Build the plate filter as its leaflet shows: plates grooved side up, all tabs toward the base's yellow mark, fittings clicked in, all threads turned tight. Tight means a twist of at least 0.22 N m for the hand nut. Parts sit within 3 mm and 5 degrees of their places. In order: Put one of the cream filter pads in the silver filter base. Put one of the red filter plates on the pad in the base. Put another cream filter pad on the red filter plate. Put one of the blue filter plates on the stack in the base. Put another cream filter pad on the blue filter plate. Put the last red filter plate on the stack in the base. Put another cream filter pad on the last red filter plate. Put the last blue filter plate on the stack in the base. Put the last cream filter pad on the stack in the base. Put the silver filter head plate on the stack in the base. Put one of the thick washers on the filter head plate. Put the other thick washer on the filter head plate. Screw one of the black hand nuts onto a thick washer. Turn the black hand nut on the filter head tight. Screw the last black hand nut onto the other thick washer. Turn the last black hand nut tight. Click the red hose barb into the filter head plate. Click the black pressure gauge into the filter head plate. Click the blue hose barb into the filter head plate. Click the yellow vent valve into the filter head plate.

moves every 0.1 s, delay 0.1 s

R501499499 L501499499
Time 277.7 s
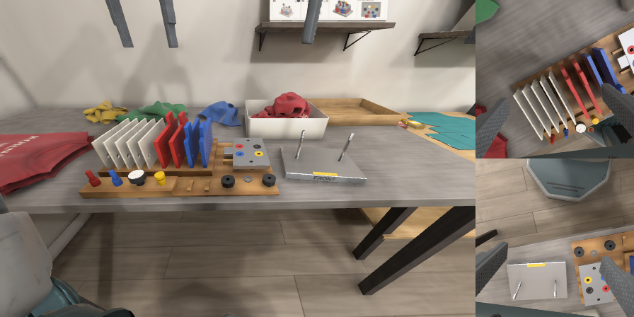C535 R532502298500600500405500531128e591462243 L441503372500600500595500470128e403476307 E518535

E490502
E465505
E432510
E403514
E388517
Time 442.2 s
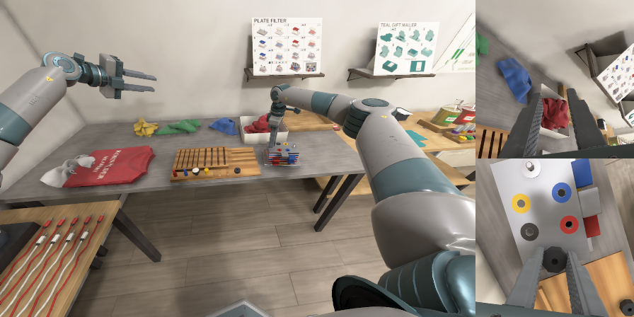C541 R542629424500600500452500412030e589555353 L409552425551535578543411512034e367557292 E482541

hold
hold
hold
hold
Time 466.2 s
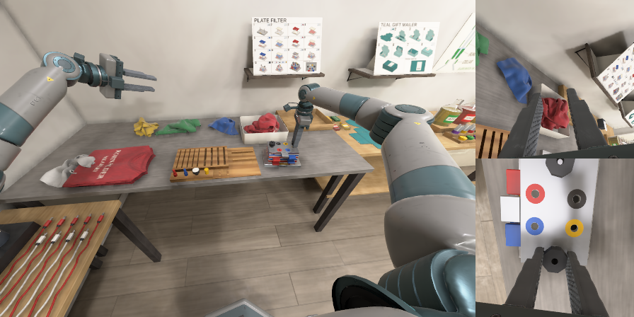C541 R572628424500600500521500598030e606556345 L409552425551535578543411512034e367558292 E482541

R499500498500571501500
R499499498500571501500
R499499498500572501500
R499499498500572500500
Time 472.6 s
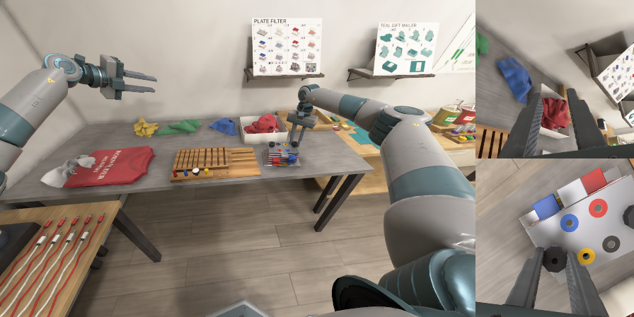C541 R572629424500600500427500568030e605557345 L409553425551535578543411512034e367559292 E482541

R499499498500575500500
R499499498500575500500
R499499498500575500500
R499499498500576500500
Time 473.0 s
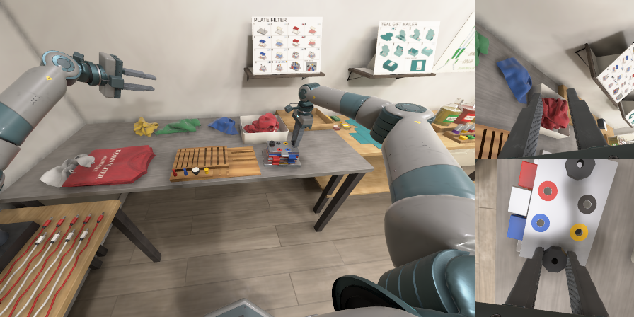C541 R572628424500600500502500600030e605555345 L409552425551535578543411512034e367558292 E482541

R499499498500576500500
R499499498500575500500e494498504
R499499498500575500500
R499499498500575500500
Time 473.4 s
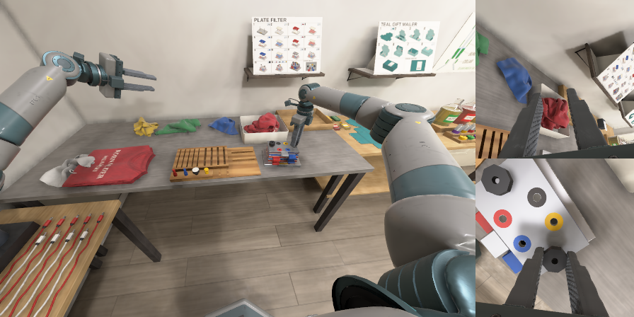C541 R572628424500600500576500564030e605555345 L409552425551535578543411512034e367558292 E482541

R499499498500575500500
R499499498500575500500
R499499498500575500500
R499499498500576500500
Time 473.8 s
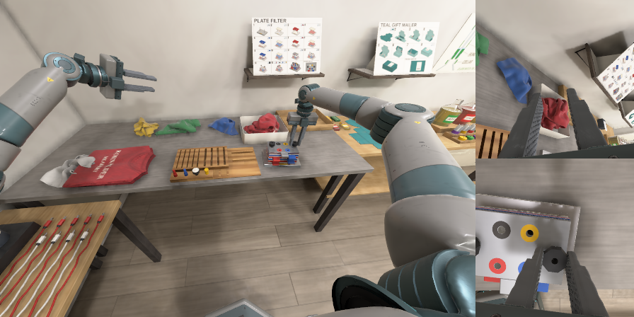C541 R572629424500600500599500486030e605555345 L409553425551535578543411512034e367558292 E482541

R499499498500576500500e495499502
R499499498500576500500
R499499498500575500500
R499499498500575500500
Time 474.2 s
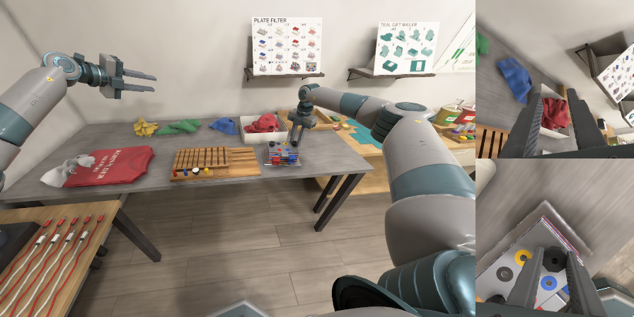C541 R572628424500600500554500416030e605554345 L409552425551535578543411512034e367558292 E482541

R499499498500575500500
R499499498500575500500
R499499498500575500500e495497502
R499499498500563500500
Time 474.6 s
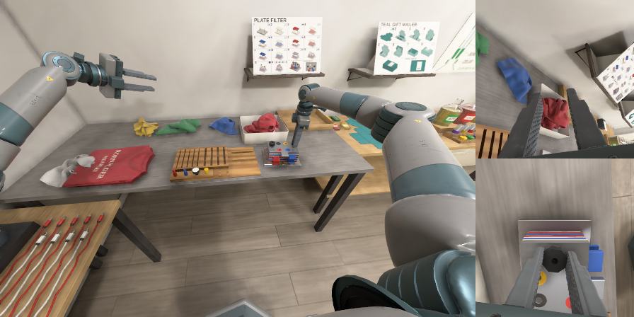C541 R572628424500600500474500404030e605554345 L409552425551535578543411512034e367558292 E482541

R499499498500540500500
R499499498500519500500
hold
hold
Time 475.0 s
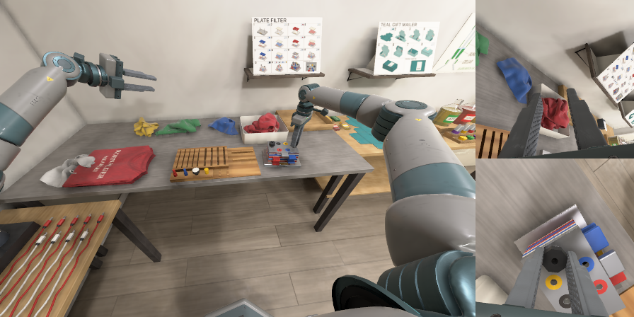C541 R572628424500600500434500425030e605553345 L409552425551535578543411512034e367558292 E482541

hold
R499499498500500500511
hold
hold
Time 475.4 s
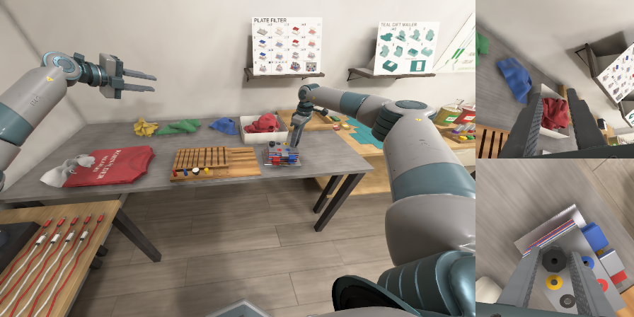C541 R572629424500600500433500426041e605553345 L409552425551535578543411512034e367558292 E482541

R499498499
R499498499500496500500
R499498499500476500500
R499498499501453500500
R500498499501436500500
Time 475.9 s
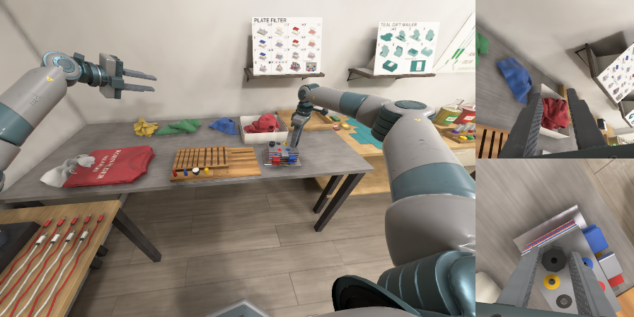C541 R572628424500600500443500418041e605553345 L409552425551535578543411512034e367558292 E482541

R500499498501428500500
R500499498500426500500
R500499498500425500500
R499498499500425500500
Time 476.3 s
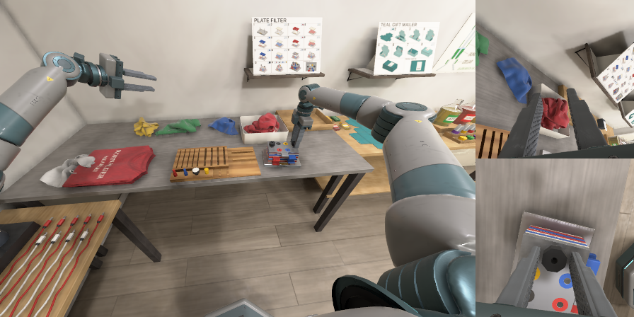C541 R572629424500600500519500402041e606554345 L409552425551535578543411512034e367558292 E482541

R499498499501425500500
R499498499501425500500
R500498498501425500500e496500503
R500499498500425499500
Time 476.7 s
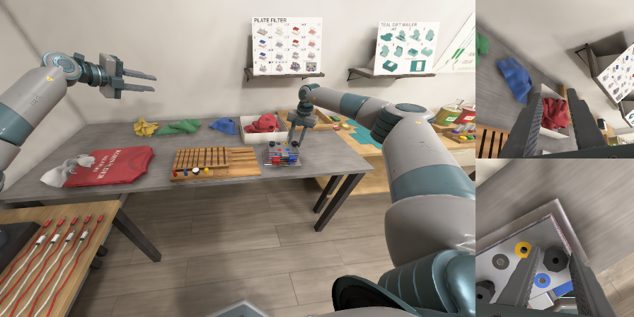C541 R572628424500600500586500449041e606555345 L409552425551535578543411512034e367558292 E482541

R500499498500425499500
R499499499500425500500
R499499499500425500500
R499498499500425500500
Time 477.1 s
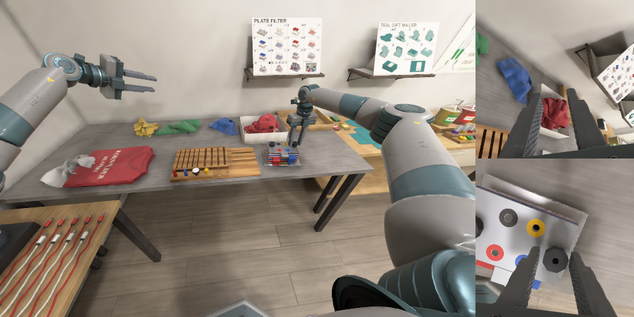C541 R572629424500600500595500530041e605556345 L409553425551535578543411512034e367558292 E482541

R500498498500425500500
R500498498500425500500
R500498498500425500500
R499498499500424500500e496499502 Le503501503
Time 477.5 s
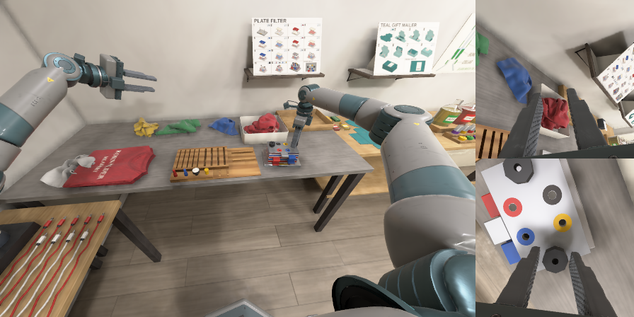C541 R572629424500600500541500591041e605556345 L409553425551535578543411512034e367558292 E482541

R499499499500424500500
R499499499500425500500
R499498499500425500500
R500498498500425500500
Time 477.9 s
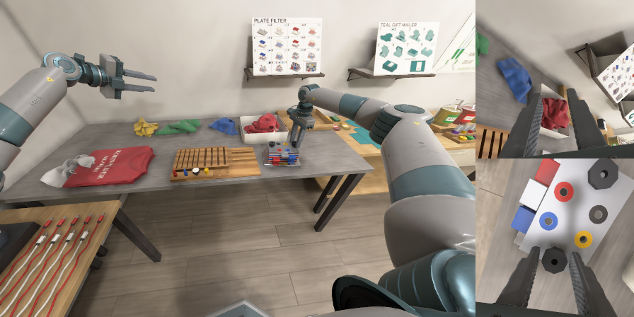C541 R572629424500600500458500591041e605556345 L409553425551535578543411512034e367558292 E482541

R500498498500425500500
R500499498500425500500
R499499499500429500500
R499499499500448500500
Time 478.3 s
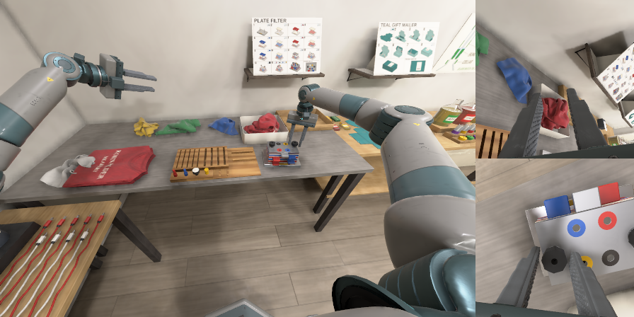C541 R572629424500600500404500529041e606557345 L409553425551535578543411512034e367558292 E482541

R499498499500471500478
hold
hold
hold
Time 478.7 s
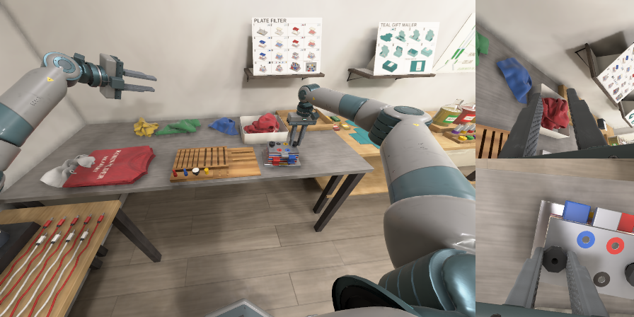C541 R572629424500600500400500494030e605557345 L409553425551535578543411512034e367558292 E482541

R499498498500504500500
R499498498500523500500e496498502 Le503500503
R499498498500546500500
R499498498500564500500
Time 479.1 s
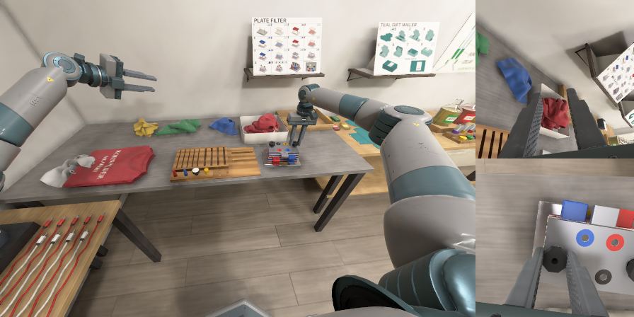C541 R572629424500600500400500506030e605557345 L409553425551535578543411512034e367558292 E482541

R499498498500572500500
R499498498500574500500
R499498498500575500500
R499498498500575500500e495498503 Le503501503
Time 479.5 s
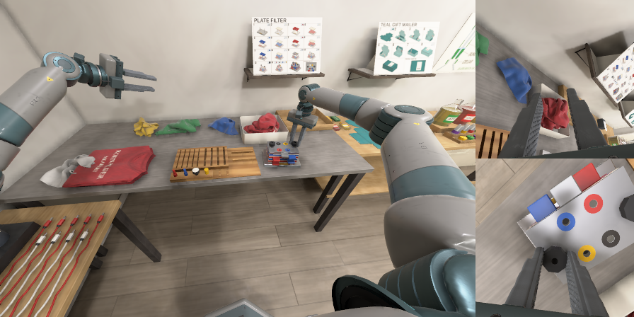C541 R572629424500600500434500575030e605556345 L409552425551535578543411512034e367558292 E482541

R499498498500575500500
R499498498500575500500
R499498498500575500500
R499498498500576500500
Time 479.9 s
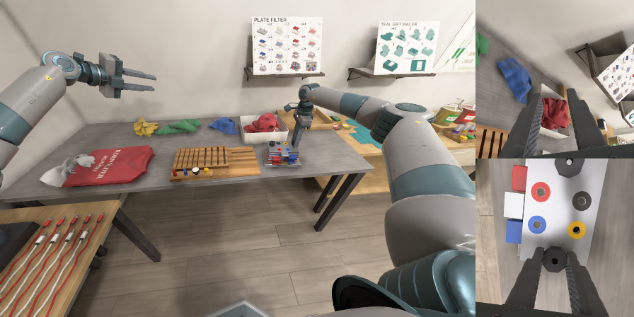C541 R572628424500600500513500599030e605555345 L409552425551535578543411512034e367557292 E482541

R499498498500576500500
R499498498500576500500
R499498498500575500500
R499498498500575500500e494498504
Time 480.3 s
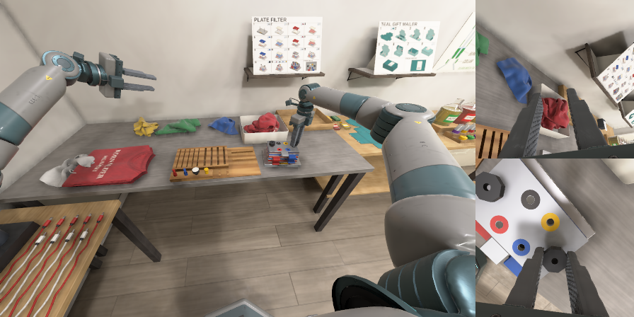C541 R572628424500600500583500556030e606555345 L409552425551535578543411512034e367557292 E482541

R499498498500575500500
R499498498500575500500
R499498498500575500500
R499498498500575500500
